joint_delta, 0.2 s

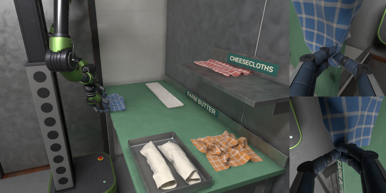R joints -66 -28 92 2 -65 66, 220 -88 809, 62 0 -79, 79 0 62, 0, tips 0 -4 141, 12 7 144, -12 7 144. L joints -44 -35 96 2 -62 43, 233 154 812, 62 0 -79, -79 0 -62, 0, tips 0 0 144, 12 -7 146, -12 -8 146. Torso joints 818. Base. Camera 103 -1269 1393, 28 88 -39, 95 -31 -1

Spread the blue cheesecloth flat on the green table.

R497501502500498503500t500507497i500492497m500492497 L505501498502499495500t500483490i500516492m500516493 B500500500
